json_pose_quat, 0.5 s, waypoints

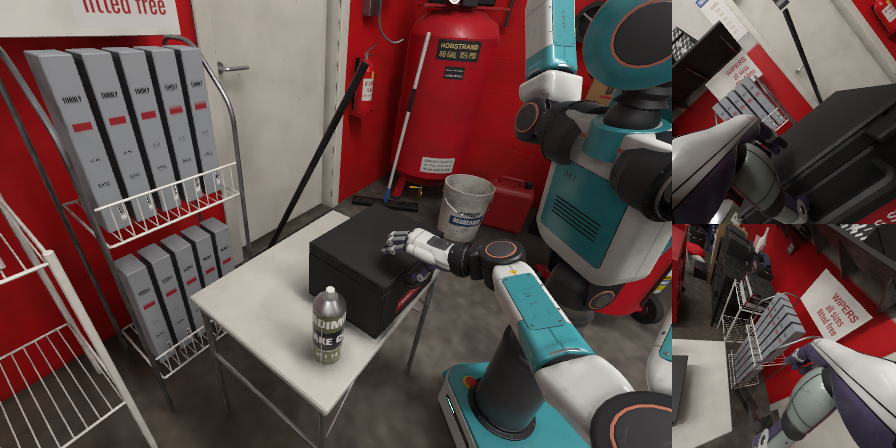R 425 -457 1302, 0 0 -100, 100 0 0, 93, tips 15 -10 122, 21 103 119, 4 105 123, -13 105 119, -28 101 98. L 391 -71 776, 35 -40 -85, -57 63 -53, 68, tips 15 -4 121, 21 -87 123, 4 -87 123, -12 -87 120, -28 -88 105. Camera 631 474 1237, -13 -83 -55, -99 12 5
{"right": {"position": [0.425, -0.457, 1.302], "rotation": [0.001, 0.707, 0.707, 0.001], "gripper": 0.093, "thumb": [0.015, -0.010, 0.122], "index": [0.021, 0.103, 0.119], "middle": [0.004, 0.105, 0.123], "ring": [-0.013, 0.105, 0.119], "little": [-0.028, 0.101, 0.098]}, "left": {"position": [0.391, -0.071, 0.776], "rotation": [0.097, -0.344, 0.897, -0.259], "gripper": 0.068, "thumb": [0.015, -0.004, 0.121], "index": [0.021, -0.087, 0.123], "middle": [0.004, -0.087, 0.123], "ring": [-0.012, -0.087, 0.120], "little": [-0.028, -0.088, 0.105]}}

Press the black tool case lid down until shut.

{"left": {"position": [0.389, -0.069, 0.766], "rotation": [0.062, -0.352, 0.919, -0.166], "gripper": 0.064, "thumb": [0.015, -0.008, 0.122]}}
